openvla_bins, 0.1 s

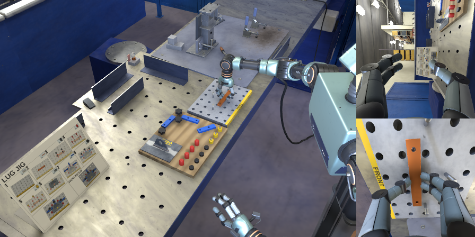R 270 -126 1974, 3 74 67, -85 -34 41, 17, tips 0 -17 144, 12 17 146, -12 17 146. L 137 300 1193, -63 -52 58, -2 75 66, 55, tips 0 37 145, 12 -35 146, -12 -35 146. Base. Camera 1283, -3 -74 -67

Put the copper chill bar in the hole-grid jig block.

128 129 127 128 128 128 4 128 128 128 128 128 128 128 128 128 128 128 128 128 128 128 112 128 128 128 128 128 128 128 128 128 128 128 128
